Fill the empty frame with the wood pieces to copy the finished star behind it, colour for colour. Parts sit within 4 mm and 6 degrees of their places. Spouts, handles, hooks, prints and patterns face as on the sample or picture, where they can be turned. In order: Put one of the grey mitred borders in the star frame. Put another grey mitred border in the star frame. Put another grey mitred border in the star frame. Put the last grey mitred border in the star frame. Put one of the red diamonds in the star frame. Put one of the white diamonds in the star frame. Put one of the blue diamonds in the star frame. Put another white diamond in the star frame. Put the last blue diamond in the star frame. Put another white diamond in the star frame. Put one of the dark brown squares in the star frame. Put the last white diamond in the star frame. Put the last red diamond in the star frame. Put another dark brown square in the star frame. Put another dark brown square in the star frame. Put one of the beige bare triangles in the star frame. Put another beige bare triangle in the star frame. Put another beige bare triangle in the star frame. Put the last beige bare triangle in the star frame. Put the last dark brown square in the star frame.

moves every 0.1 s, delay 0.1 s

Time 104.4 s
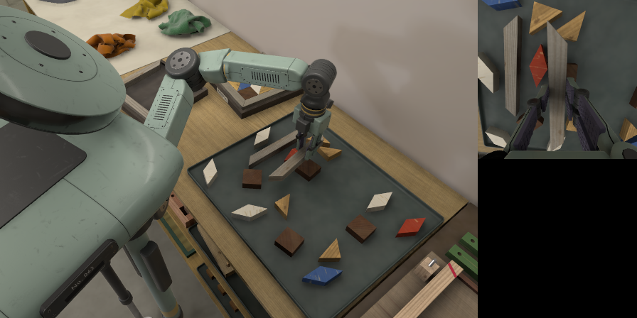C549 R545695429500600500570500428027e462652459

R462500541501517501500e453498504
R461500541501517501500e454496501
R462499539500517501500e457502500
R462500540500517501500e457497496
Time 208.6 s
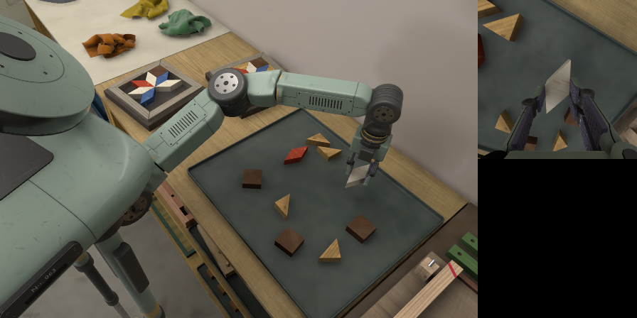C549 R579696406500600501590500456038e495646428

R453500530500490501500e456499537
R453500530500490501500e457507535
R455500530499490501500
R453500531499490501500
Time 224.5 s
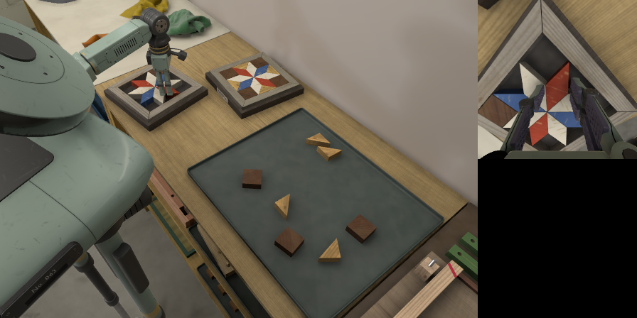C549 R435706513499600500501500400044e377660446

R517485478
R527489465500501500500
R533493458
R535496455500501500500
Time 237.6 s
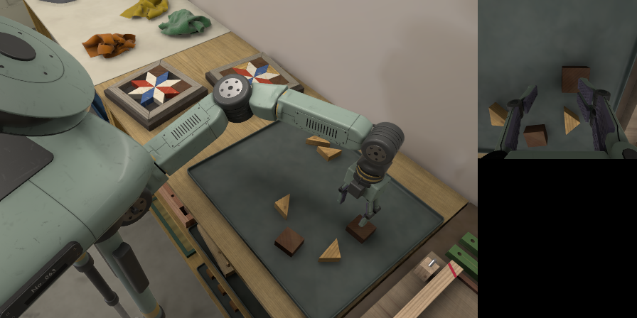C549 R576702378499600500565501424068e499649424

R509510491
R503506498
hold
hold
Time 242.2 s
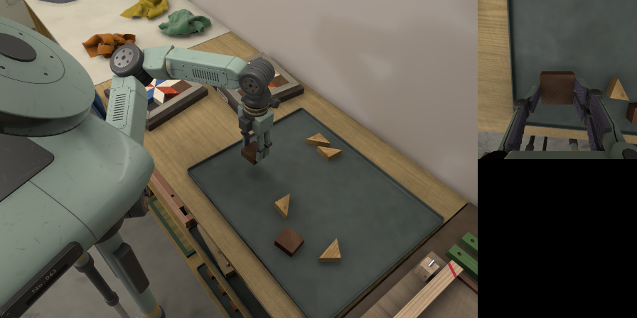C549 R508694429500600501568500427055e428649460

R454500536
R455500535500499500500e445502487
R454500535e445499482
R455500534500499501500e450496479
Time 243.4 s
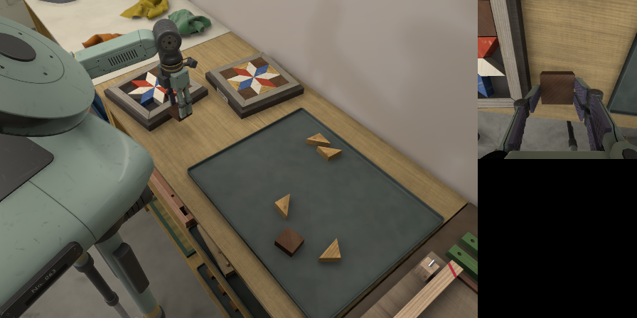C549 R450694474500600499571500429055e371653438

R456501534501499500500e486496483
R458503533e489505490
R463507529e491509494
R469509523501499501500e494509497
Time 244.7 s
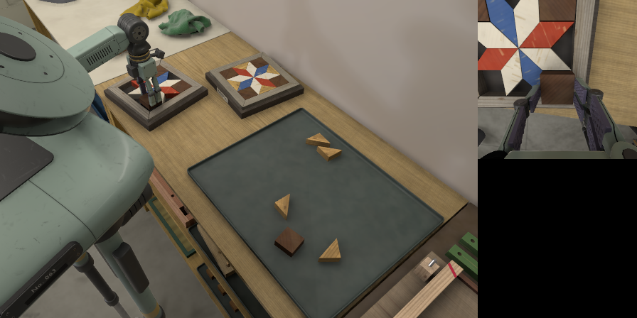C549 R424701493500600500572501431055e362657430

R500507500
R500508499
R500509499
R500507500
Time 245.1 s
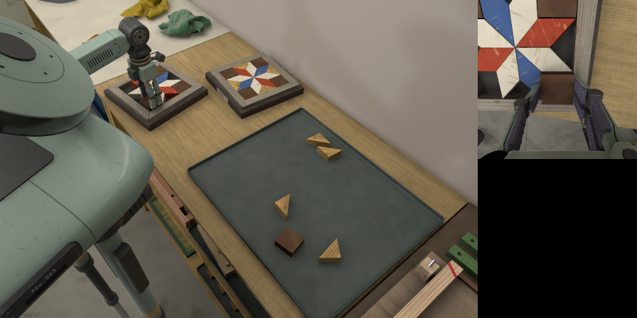C549 R424704493500600500572500431055e361659430

R500506500
R500504500
R499503500
hold
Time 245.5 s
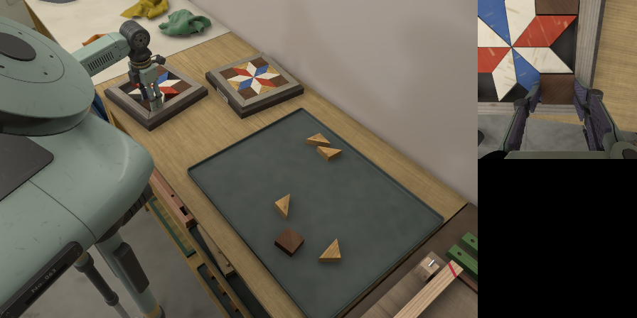C549 R424706493500600500572501431055e361660430

hold
hold
R501500500500500500510
R501500500500500500506
hold
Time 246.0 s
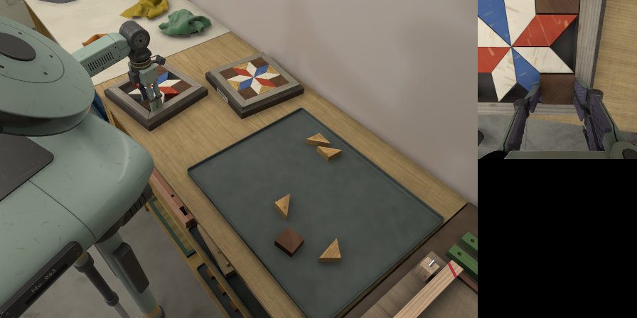C549 R423706493500600500572500431055e361660430

hold
hold
hold
R503492497
R508485492500499500490
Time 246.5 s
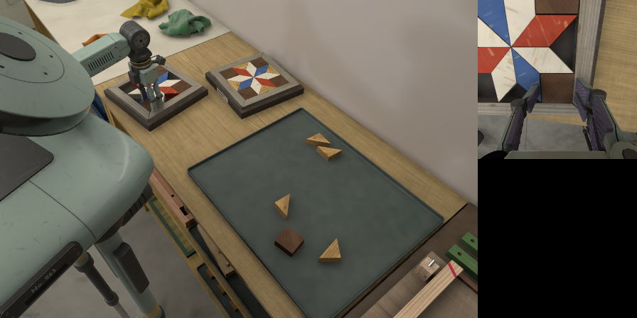C549 R424706493500600500572500431061e361660430

R519485481500497500500
R531489471500495500500
R538494464500494500500
R540496461500494500500
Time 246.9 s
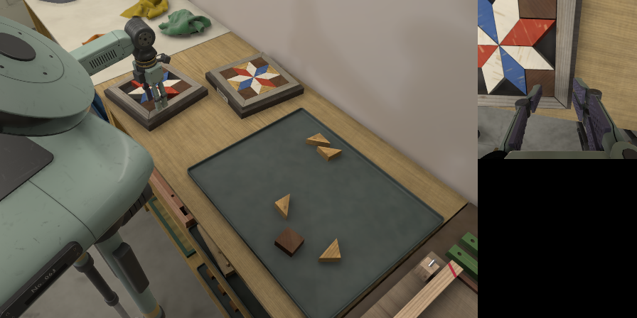C549 R432701486500600501575501434050e362656430

R541499461499493500500
R542500460499493500500
R541500461499494499500
R541500461499494499500
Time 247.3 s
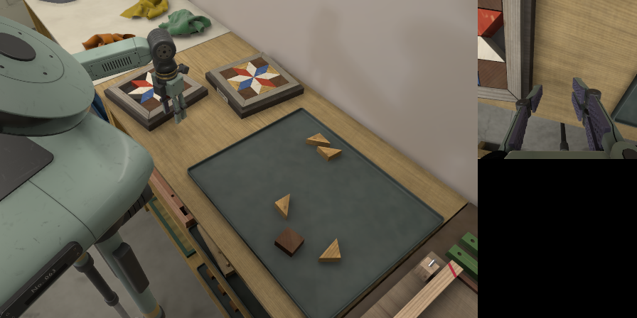C549 R449700469499600501581502441051e367650433

R542501461499494499500e524488516
R542500461500494499500e528500524
R542500460500493499500e533502527
R542500460499493500500e539503529
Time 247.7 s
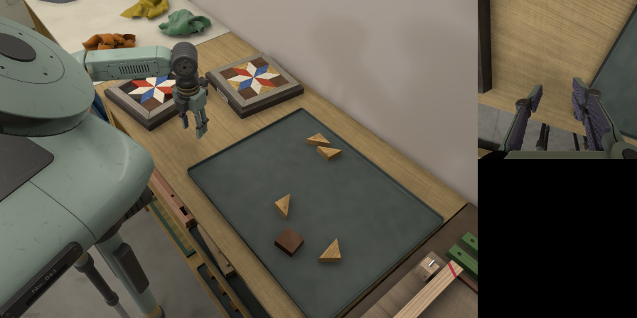C549 R467700452499600501586501449051e378646440

R542500461499494500500e544501527
R541501460499494499500e548505526
R541501460500493499500e551501522
R541500462500493499500e556503520
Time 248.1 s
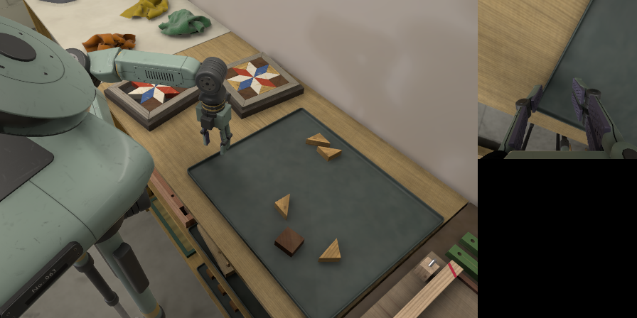C549 R485700434499600500591501458051e397646452

R542500461499494500500e560497514
R542501461499494500500e562499510
R541500460500494499500e563502506
R540500461500493499500e562507503
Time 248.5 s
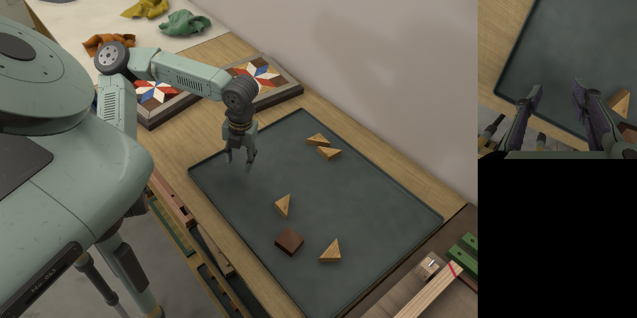C549 R502700417499600500594501466051e423645458

R541502461499493499500e563507497
R540503463499494499500e557501491
R535504467500495499500e548496487
R528506473500496499500e541504489
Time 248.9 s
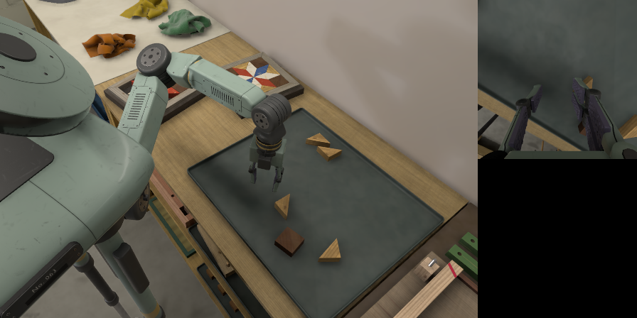C549 R520701401499600500597501476051e450647457

R519509483500497499500e529516496
R511510491e517515499
R504507497e506507500
hold
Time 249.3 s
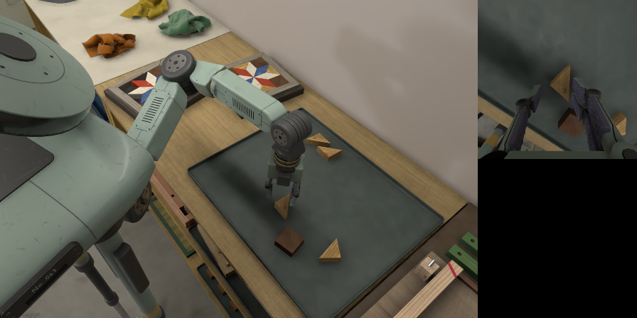C549 R528704392499600500598501480051e463650454

hold
hold
R501504500500499500500
R501509499
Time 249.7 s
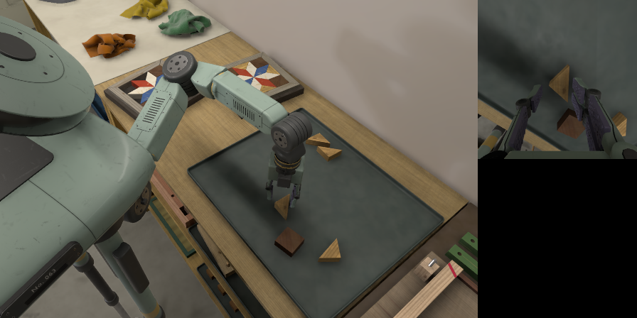C549 R529705392500600500598500480051e463651454

R501512499
R500512500
R500508500
R500504500
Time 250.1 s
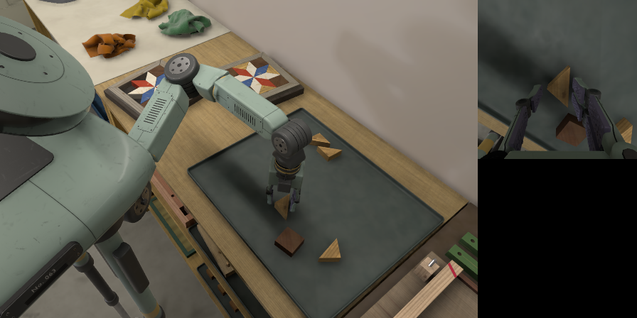C549 R529710392500600500598501481051e464652454

R500502500
hold
hold
R500500500500500500460
R500500500500500500460
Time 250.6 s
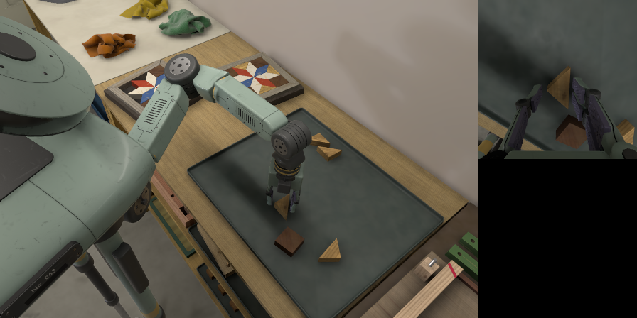C549 R529711392500600500598500481051e464653454

R500500500500500500460
R500500500500500500460
R500500500500500500461
hold
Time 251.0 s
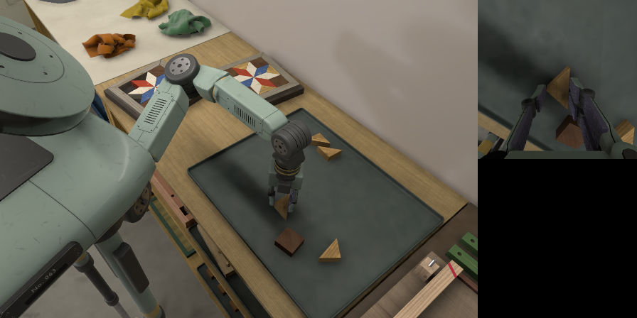C549 R529711392500600500598500481039e464653454

hold
hold
hold
hold
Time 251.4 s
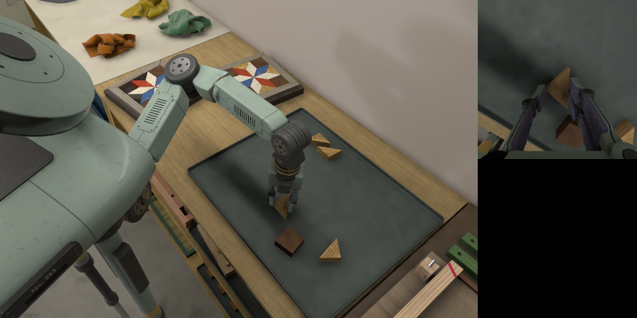C549 R529711392500600500598500481038e464653454

R500491500
R499480501
R494470508500501500500
R487466517500503500500
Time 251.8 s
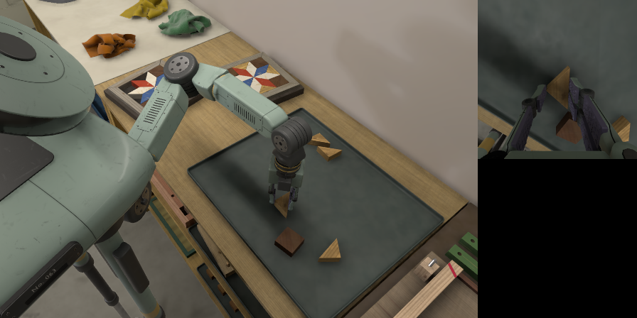C549 R529707392500600500598500481038e464651454

R477473528500504500500e467499511
R469483537500505501500e457508515
R465492542500506501500e451513515
R464496544500507501500e448512512
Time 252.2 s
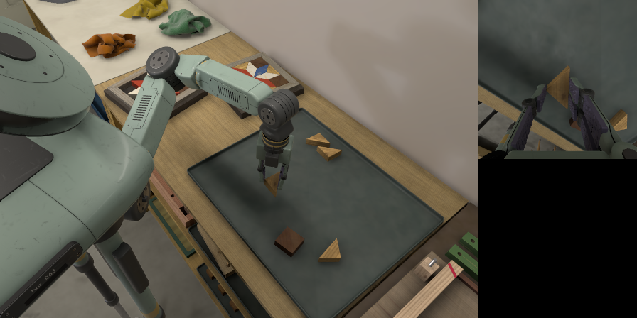C549 R522696401500600500597500477038e450650458

R464499543500507501500e443501505
R465500543500506501500e443500501
R464500544501506500500e443501497
R465500543501506500500e446501493
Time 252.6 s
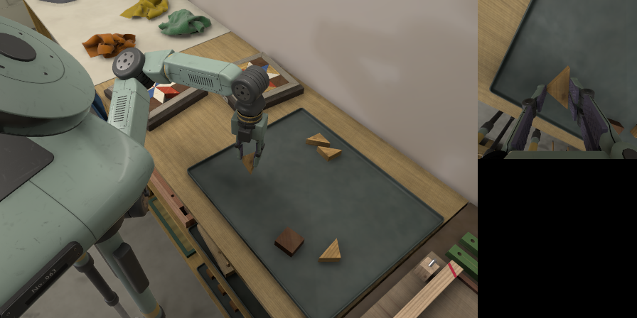C549 R507694419500600500594500467038e426653461

R464501543500507501500e447497488
R465500542500507501500e452497486
R465500543501506500500e457502486
R465500543501506500500e459498483
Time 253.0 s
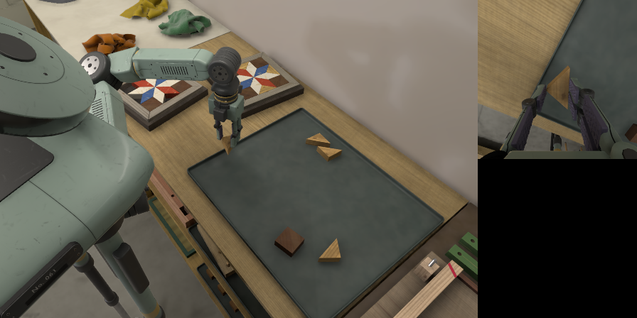C549 R489694440500600499590500457038e403653457

R465500542500506501500e466500484
R465499542501506501500e469498483
R465500543501506500500e472496482
R465500543501506500500e477500485
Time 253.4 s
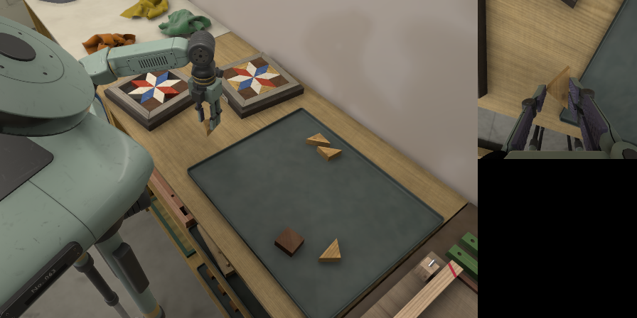C549 R474694459500600500586500449038e387653450

R465500543500506500500e481499486
R465500543500507501500e484494486
R465499542501507501500
R465500542501506500500
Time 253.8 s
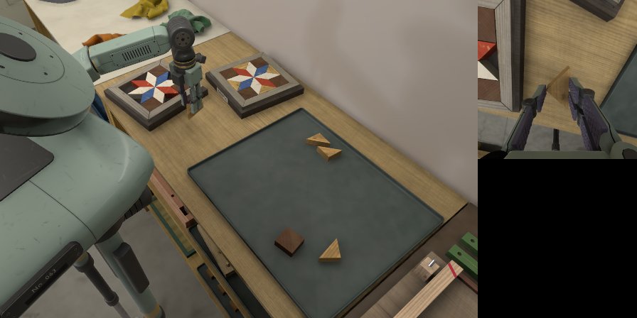C549 R459694478500600499581500441038e378652443

R465503542501506500500
R467504542501506500500e496501497
R472507535501505501500e499493496
R477509529501504501500e500497499
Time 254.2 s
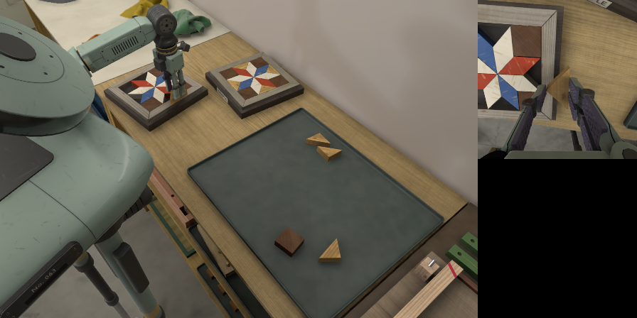C549 R444695495500600499575499434038e375654442

R486511518501503500500e499504501
R494512509
R498508503
hold
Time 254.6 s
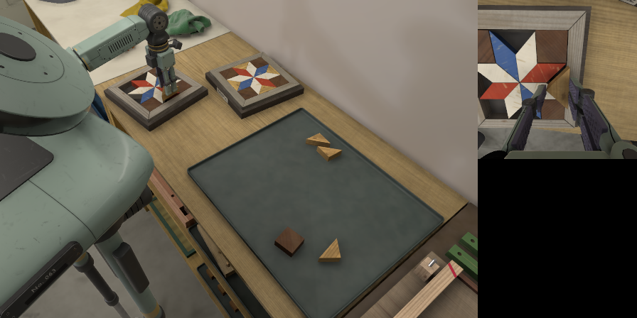C549 R437699504500600500572500431038e374655441

hold
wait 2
R501501500
R501503500
R500505500
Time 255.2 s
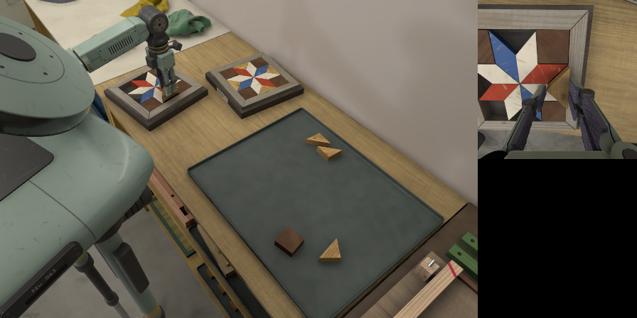C549 R437700504500600500572500431038e374655441

R500507499
R500508499
R500509500500501500500
R500508501
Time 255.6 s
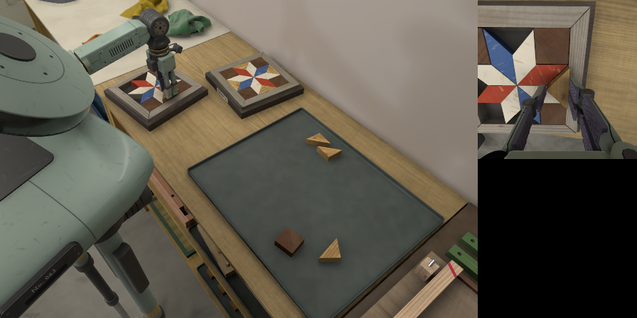C549 R437703504500600500572500431038e374656441

R500506501
R500504500
R500503500
hold
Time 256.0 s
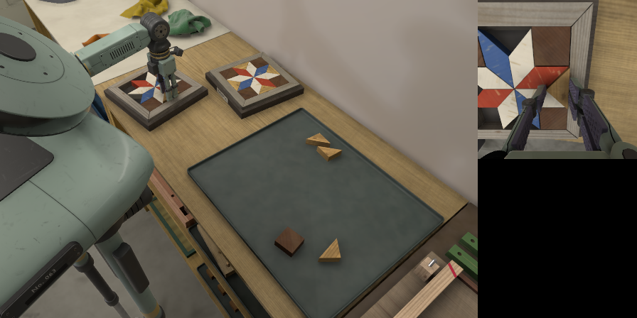C549 R437706504500600500572500430038e373658442

hold
hold
R500500499500500500510
R500500500500500500506
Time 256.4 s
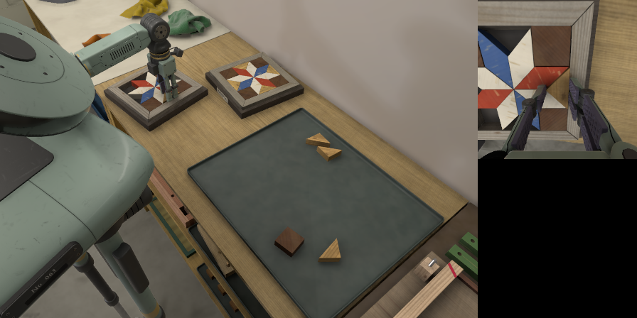C549 R437706504500600500572500430038e373658442

R500500500
hold
hold
hold
R503492497
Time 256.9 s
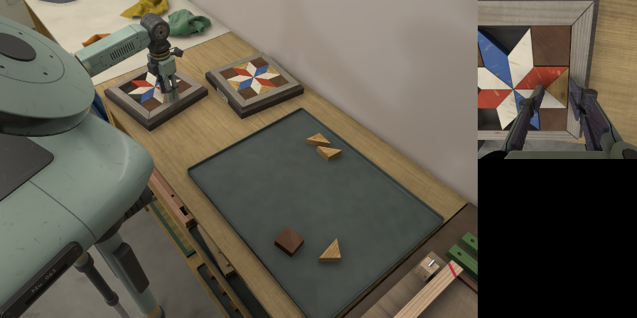C549 R437706504500600500572500430044e373658442

R507486491500500500503
R518485479
R527489468
R533494460
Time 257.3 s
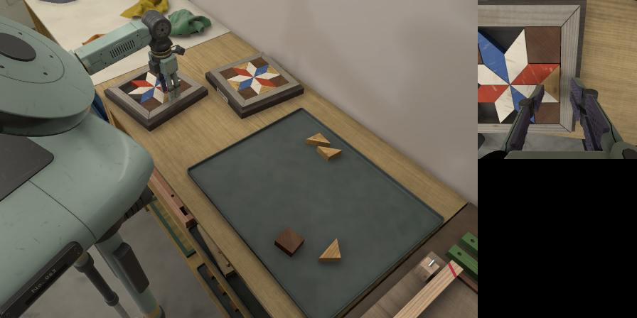C549 R441702500500600500572500430047e374655441

R535497458
R536499456
R536500456
R536500457
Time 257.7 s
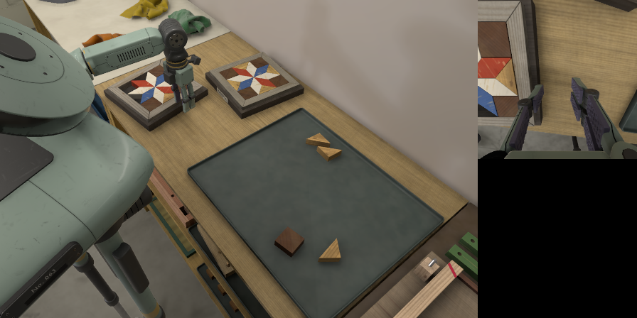C549 R455700482499600501572501430047e376651441

R537500456
R536500456
R536500456
R535500457e528500517
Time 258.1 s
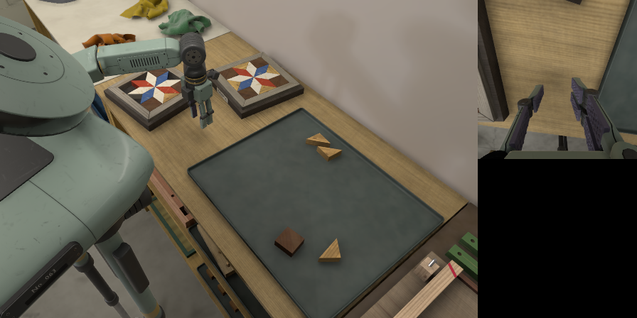C549 R471700463499600501572501430047e383646444

R536500457e532507521
R537501456e537500518
R536501456e541501518
R535500457e545505518
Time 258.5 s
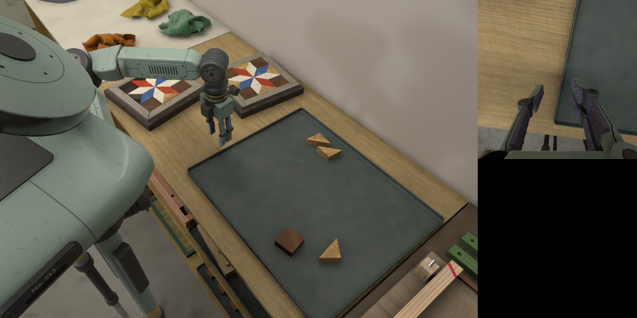C549 R486700444499600501572501430047e397645452

R536500457e548498513
R536500456e552500511
R536500457e555504509
R536500457e558502504
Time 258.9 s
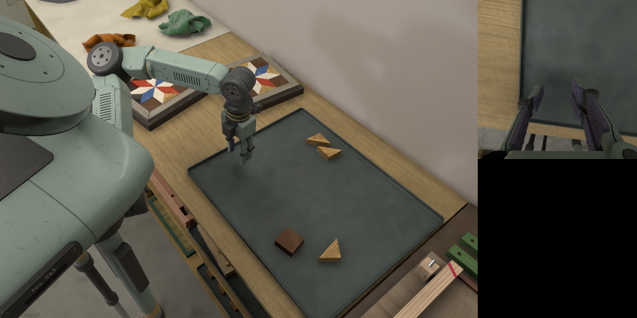C549 R501700425499600501572501430047e418645458

R536500457e560507502
R536500456e559505497
R536501456
R535500458e553494485
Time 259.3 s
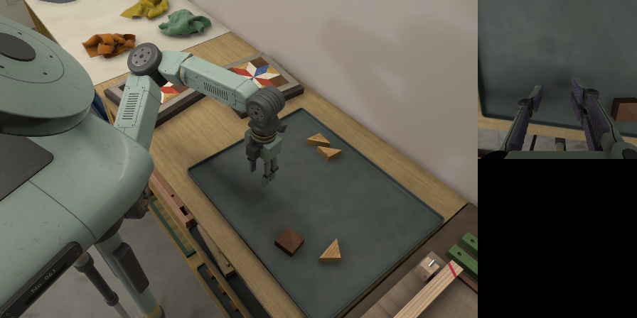C549 R517700406499600501572501430047e444647458

R535500457e557507484
R536501457e556510481
R536501457499501500500
R536500457
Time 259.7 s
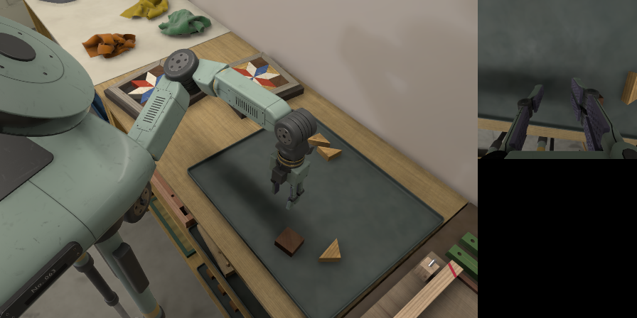C549 R532700388499600501572501430047e468648450

R535500457
R536501458
R535502459
R530504464
